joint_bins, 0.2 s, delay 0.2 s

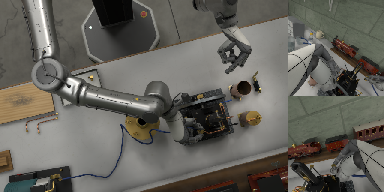R joints 89 25 -69 71 -132 48 -67, 772 176 290, 23 73 -64, 95 -31 0, 0, tips 17 39 134, 18 61 135, 7 48 68, -11 47 60. L joints 33 64 -15 145 31 -97 130, 591 308 375, 66 -45 -60, -57 -82 0, 0, tips 23 -48 86, 19 -52 134, 7 -47 80, -11 -43 72. Torso joints 816. Camera 715 -21 1322, -11 3 -99, 25 97 0

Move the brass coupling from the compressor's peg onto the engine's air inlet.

127 124 127 125 125 127 130 0 128 128 128 128 128 128 128 128 128 128 128 128 128 128 128 128 128 128 128 0 128 128 128 128 128 128 128 128 128 128 128 128 128
